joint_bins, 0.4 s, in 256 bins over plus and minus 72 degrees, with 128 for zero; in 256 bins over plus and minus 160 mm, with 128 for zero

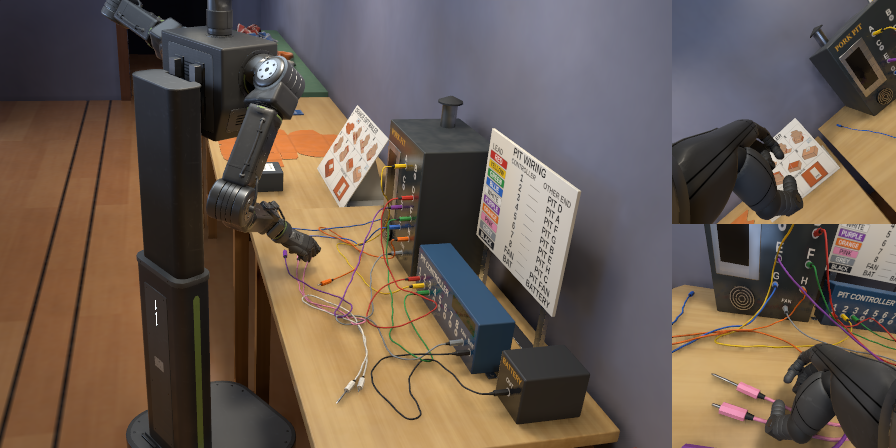R joints -43 15 -28 109 -62 -47 128, 228 -146 41, 40 30 -87, 61 -79 0, 13, tips 14 21 91, 15 58 92, 5 37 63, -8 34 56, -18 33 50. L joints 25 107 -53 135 21 -7 63, 400 299 353, 29 -17 -94, -82 47 -34, 13, tips 14 -22 90, 14 -58 92, 5 -37 62, -8 -34 55, -18 -33 50. Torso joints 931. Base. Camera -1005 -1518 994, 64 65 -42, 73 -68 5

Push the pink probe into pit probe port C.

135 124 127 121 130 128 125 44 128 128 128 128 128 128 128 128 128 128 128 128 128 128 128 128 128 128 128 128 128 128 42 128 128 128 128 128 128 128 128 128 128 128 128 128 128 128 128 128 128 128
